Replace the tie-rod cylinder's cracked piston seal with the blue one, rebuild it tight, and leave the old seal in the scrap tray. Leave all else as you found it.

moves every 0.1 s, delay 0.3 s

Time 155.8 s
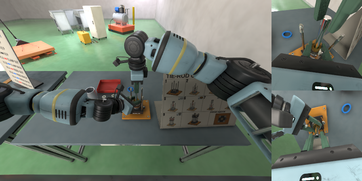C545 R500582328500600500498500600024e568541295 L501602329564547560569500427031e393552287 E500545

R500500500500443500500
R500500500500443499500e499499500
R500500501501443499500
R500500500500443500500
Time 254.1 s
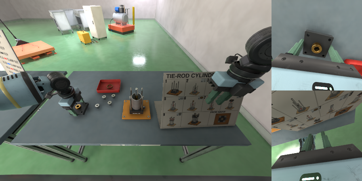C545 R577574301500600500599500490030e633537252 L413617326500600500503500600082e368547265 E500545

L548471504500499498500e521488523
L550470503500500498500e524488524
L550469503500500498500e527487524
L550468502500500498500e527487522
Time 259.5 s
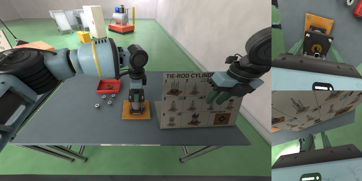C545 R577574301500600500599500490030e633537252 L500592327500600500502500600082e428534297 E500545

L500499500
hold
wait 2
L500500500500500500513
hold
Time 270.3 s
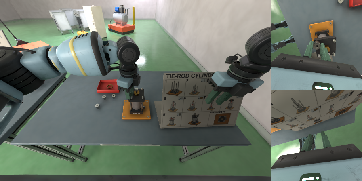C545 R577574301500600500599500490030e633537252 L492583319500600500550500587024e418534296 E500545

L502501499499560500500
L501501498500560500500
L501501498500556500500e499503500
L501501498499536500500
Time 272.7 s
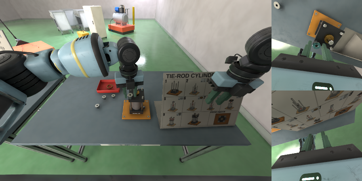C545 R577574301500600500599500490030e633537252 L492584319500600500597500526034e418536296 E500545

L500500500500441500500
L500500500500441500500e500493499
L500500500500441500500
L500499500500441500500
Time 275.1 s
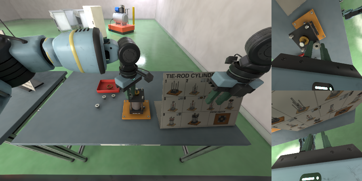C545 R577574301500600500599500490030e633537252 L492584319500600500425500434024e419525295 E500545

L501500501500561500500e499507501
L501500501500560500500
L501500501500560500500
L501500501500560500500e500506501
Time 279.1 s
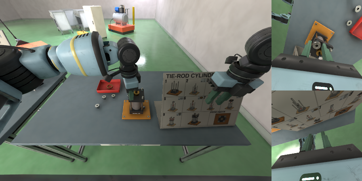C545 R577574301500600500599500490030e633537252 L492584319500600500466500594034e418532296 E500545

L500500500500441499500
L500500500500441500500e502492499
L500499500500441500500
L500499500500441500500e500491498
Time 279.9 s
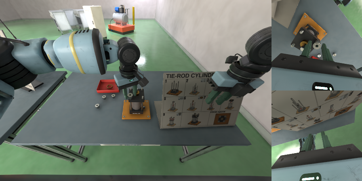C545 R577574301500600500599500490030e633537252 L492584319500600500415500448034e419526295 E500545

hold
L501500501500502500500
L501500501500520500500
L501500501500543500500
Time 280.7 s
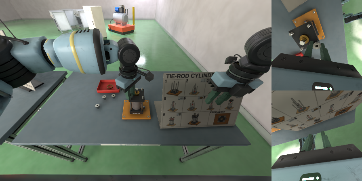C545 R577574301500600500599500490030e633537252 L492584320500600500432500427025e419526295 E500545

L501500501500560500500
L501500501500560500500
L501500501500560500500e500506501
L501500501500560500500
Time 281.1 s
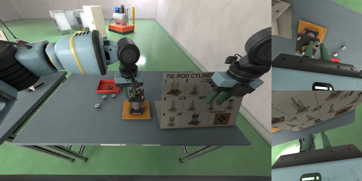C545 R577574301500600500599500490030e633537252 L492584319500600500400500506025e419529295 E500545

L501500501500561500500
L501500501500561499500e498504500
L501500500500560499500
L501500500500560500500
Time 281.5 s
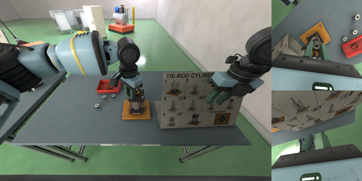C545 R577574300500600500599500490030e633537252 L492584319500600500441500581025e418531296 E500545

L501500500500560500500e499504500
L500500500500560499500
L500500500500560499500
L500500501500559500500e499503500
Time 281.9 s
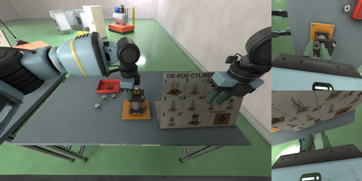C545 R577574301500600500599500490030e633537252 L492584319500600500526501597025e419534296 E500545

L501500501500559500500
L501500501500559500500
L500500500500559500500e499503500
L500500500500558500500
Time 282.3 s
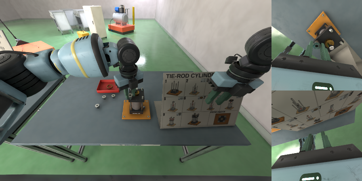C545 R577574301500600500599500490030e633537252 L492584319500600500591500540025e418535296 E500545

L500500500500540500500
L500500501500516500500
hold
hold
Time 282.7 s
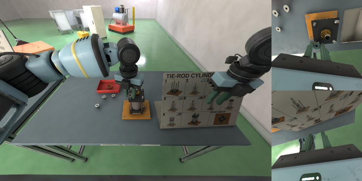C545 R577574301500600500599500490030e633537252 L492584319499600500594500465025e419537296 E500545

L500500500500500500510
hold
hold
hold
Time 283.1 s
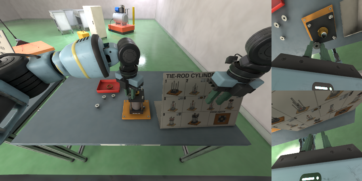C545 R577574301500600500599500490030e633537252 L492584319499600500582500443025e419537296 E500545

L500500500500498500500
L501500500500480500500e498496499
L501500500500457500500
L500500500500444500500
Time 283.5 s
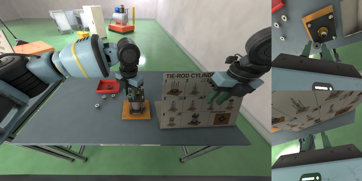C545 R577574301500600500599500490030e633537252 L492584319499600500583500444035e419537296 E500545

L500500500500441500500e498497499
L499500500500441500500
L500500500500441500500e499495499
L500501500500441500500
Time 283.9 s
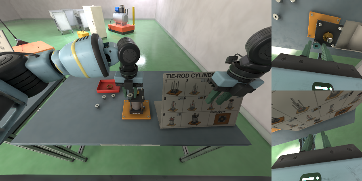C545 R577574301500600500599500490030e633537252 L492584319500600500600500504035e419536296 E500545

L500500500500441500500e499493499
L500500500500441500500
L500499500500441500500
L500500500500441500500
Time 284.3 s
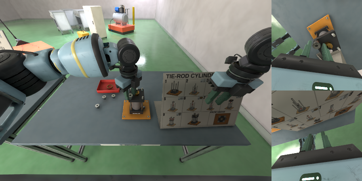C545 R577574301500600500599500490030e633537252 L492585320500600500560500580035e418535296 E500545

L500500500500441500500e500494499
L500500500500440500500
L500499500500441500500e501492499
L500501500499441500500
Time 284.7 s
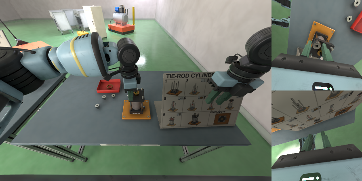C545 R577574301500600500599500490030e633537252 L492584319500600500476500597035e418533296 E500545

L500499500500441499500
L500500500500441500500e501493499
L500500500500441500500
L500500500500441500500
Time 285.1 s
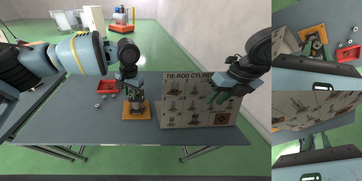C545 R577574301500600500599500490030e633537252 L492584319500600500410500543035e418530295 E500545

L500500500500441500500e499492498
L500500501500441500500
L500499500500442499465
L500500500500460499500e500494499
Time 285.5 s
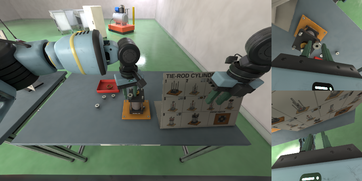C545 R577574301500600500599500490030e633537252 L492584319500600500409500458035e418528295 E500545

L500500500500484500500
hold
L501500501500502500500
L500500501500520500500
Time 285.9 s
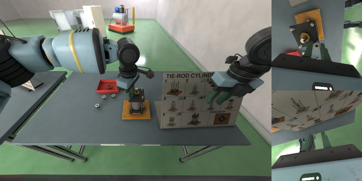C545 R577574301500600500599500490030e633537252 L492584319500600500455500411025e419525294 E500545

L500500501500544500500
L500500501500557500500e498507501
L501500501500559500500
L501500500500559500500
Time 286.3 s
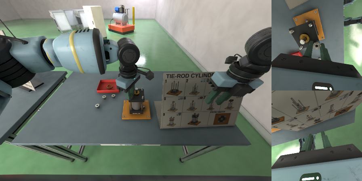C545 R577574301500600500599500490030e633537252 L492584319500600500440500420025e419525294 E500545

L501500500501560500500e499506501
L500500500500560500500
L500501500500559500500e500505501
L500501500500559500500
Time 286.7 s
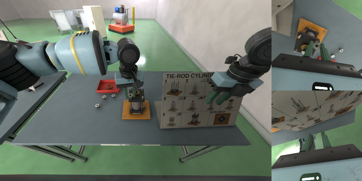C545 R577574301500600500599500490030e633537252 L492584319500600500400500495025e419529295 E500545

L500501500500559500500
L500501500500559500500e501505501
L500501500500559500500
L500501500500559500500
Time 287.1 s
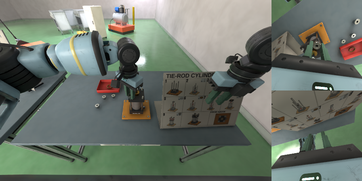C545 R577574300500600500599500490030e633537252 L492584319500600500433500575025e418531295 E500545

L500501500500560500500e501505501
L500501500500560500500
L500501500500559500500e499502500
L500501500500559500500
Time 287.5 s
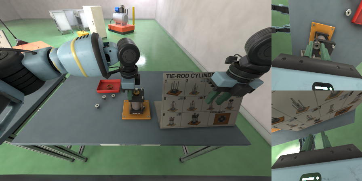C545 R577574301500600500599500490030e633537252 L492584319500600500515500599025e418534296 E500545

L500501500500559500500
L500501500500559500500e499503500
L500501500500559500500
L500501500500559500500
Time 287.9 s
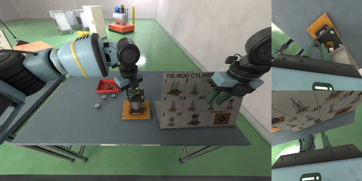C545 R577574301500600500599500490030e633537252 L492584319500600500586500550025e418535296 E500545

L500501500500558500500e499503500
L500501500500540500500
L500501500500516500500
hold
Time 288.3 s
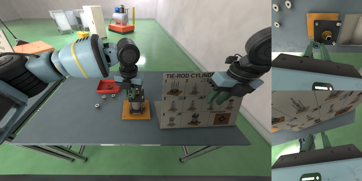C545 R577574301500600500599500490030e633537252 L492584319500600500594500466025e418537296 E500545

hold
L500501500500500500511
hold
hold
hold
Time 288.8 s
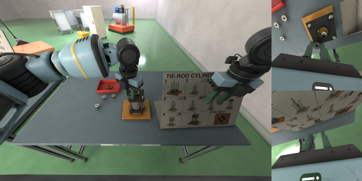C545 R577574301500600500599500490030e633537252 L492584319500600500583500444025e418537296 E500545

L500498500
L500493501
L500487501500499500500
L498481501500497500500
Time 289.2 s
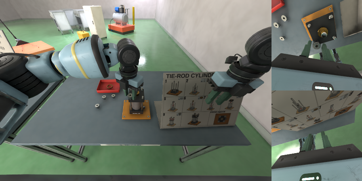C545 R577574301500600500599500490030e633537252 L492585319500600500582500443036e418537296 E500545

L493480503500490500500
L483486509501478499500
L474496514502465499500e481495495
L466505518501454500500e476498493
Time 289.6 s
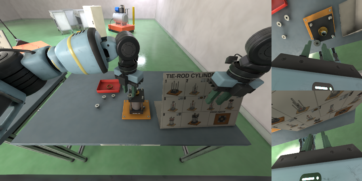C545 R577574301500600500599500490030e633537252 L491580320500600500584500445036e418535296 E500545

L463512520501447500500e476503493
L463517521500445500500e479507494
L465520521499445500500e483508495
L468521521499445500500e485509495
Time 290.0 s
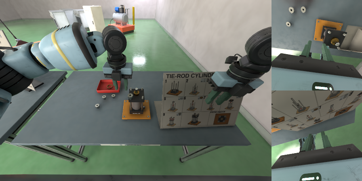C545 R577574301500600500599500490030e633537252 L481577325500600502600500491036e411533294 E500545

L469523520499445500500e488510496
L471523519500445499500
L472522518500445499500
L473522518500445499500
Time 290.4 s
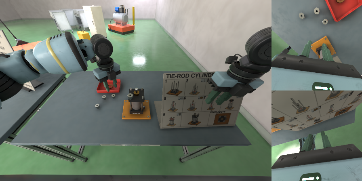C545 R577574301500600500599500490030e633537252 L465586336499600500567500574036e403536291 E500545

L474520518500445500500e493507497
L476518516500446500500e495505498
L479518514500451501500e498507499
L484521511500461501500e499509499
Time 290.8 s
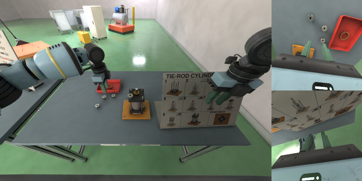C545 R577574301500600500599500490030e633537252 L453596344501600500490500600036e398542290 E500545

L489524507500474501500
L494520504501487500500
L499513502501496500500
L500506500500499500500
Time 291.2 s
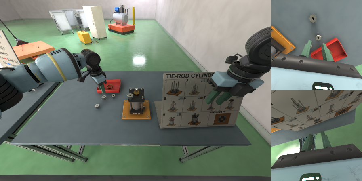C545 R577574300500600500599500490030e633537252 L445605350500600499431501573036e397544289 E500545

hold
hold
hold
hold
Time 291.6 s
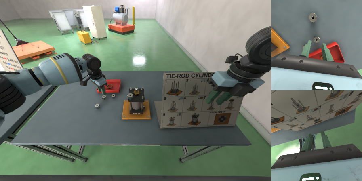C545 R577574300500600500599500490030e633537252 L444609350500600500426500567036e397547289 E500545

L500507500
L500514499
L500521499
L500523499
L500521499
L500513500
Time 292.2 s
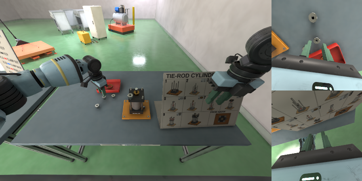C545 R577574300500600500599500490030e633537252 L444612350500600500426500567036e397549289 E500545

L500506500
L500502500
hold
L500500500500500500482
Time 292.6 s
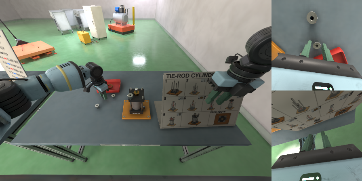C545 R577574300500600500599500490030e633537252 L444620350500600500426500567036e398553289 E500545

hold
hold
hold
hold
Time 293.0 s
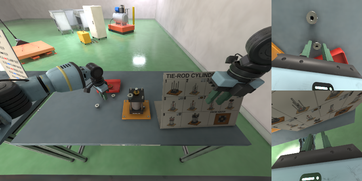C545 R577574300500600500599500490030e633537252 L444621350500600500426500567027e398554289 E500545

L500500500500500500492
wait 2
L500495500
L500488500
L502478500500499500500e499486500
L507470499500497500500
L517465499500493500500
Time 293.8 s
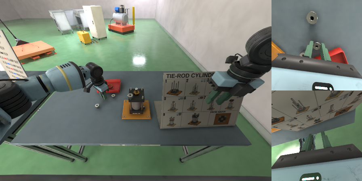C545 R577574300500600500599500490030e633537252 L444620350500600500426500567025e398553289 E500545

L528465498501488500500
L537464498502483499500
L542464497502478499500e522481509
L544464498503474498500e526479510
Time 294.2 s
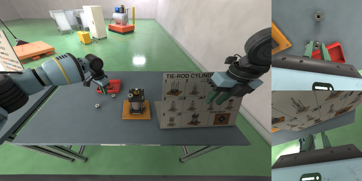C545 R577574301500600500599500490030e633537252 L449607350500600500421500561025e399548290 E500545

L545464498504471498500
L546465497504467499500
L546466496504464499500
L547470493503461500500e540480505
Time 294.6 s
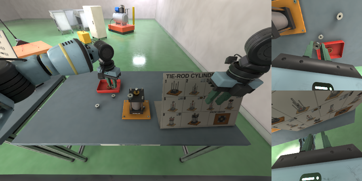C545 R577574301500600500599500490030e633537252 L467592348501600505405500531025e407540294 E500545

L547475489501459500500e543482503
L548482483498457499500e543488501
L546490478496458497500e538494500
L537501479495465496500e527500500
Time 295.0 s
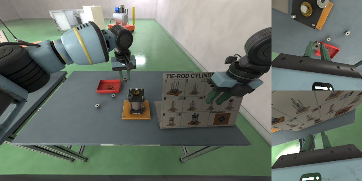C545 R577574301500600500599500490030e633537252 L487578345497600509403500476025e423532296 E500545

L527508483496475496500
L514511489497486497500
L506508496499495498500
L501505499
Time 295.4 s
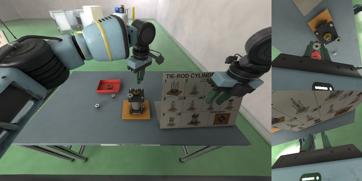C545 R577574301500600500599500490030e633537252 L504575337498600502431500428025e439528296 E500545

hold
hold
L500500500500499500500
hold
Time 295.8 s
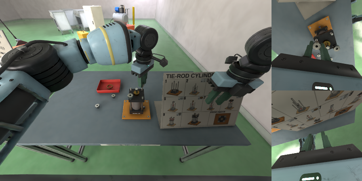C545 R577574301500600500599500490030e633537252 L507578334500600500437500423025e440531297 E500545

hold
hold
L501502501
L502504501
L502505500500497500500
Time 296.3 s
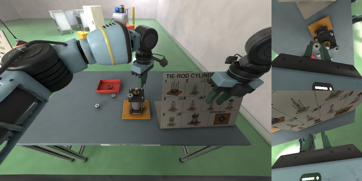C545 R577574301500600500599500490030e633537252 L507578334500600500437500422025e440531297 E500545

L501504500500490500500
L501504500500485500500
L500504500500482500500
L500504500500481500500
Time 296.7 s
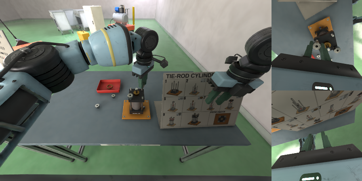C545 R577574301500600500599500490030e633537252 L508580335500600500439500421025e441531297 E500545

L500504500500481500500
L500504500500485500500e500498500
L500504500500492500500
L500503500
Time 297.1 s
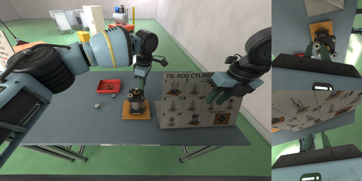C545 R577574301500600500599500490030e633537252 L508582335500600500464500407025e441533297 E500545

L500504500
L500504500
hold
hold
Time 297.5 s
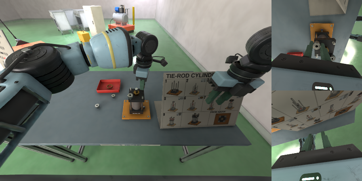C545 R577574300500600500599500490030e633537252 L508583334500600500474500403025e441532297 E500545

L500501500500524500500
L500500500500548500500
L500500501500557500500e500502500
L500500501500557500500
L500500501500557500500
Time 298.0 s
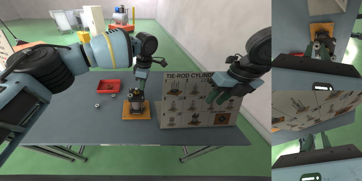C545 R577574300500600500599500490030e633537252 L508583334500600500462500408025e440533297 E500545

L500500501500558500500e500501500
L500500501500558500500
L500500501500557500500
L501500501500557500500e499502499
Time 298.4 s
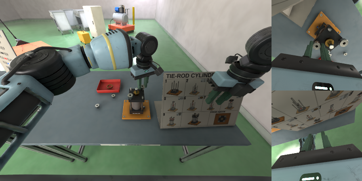C545 R577574301500600500599500490030e633537252 L508583334500600500405500468025e440534297 E500545

L501500501500558500500
L501500501500558500500
L501500501500557500500e501502500
L501500501500557500500
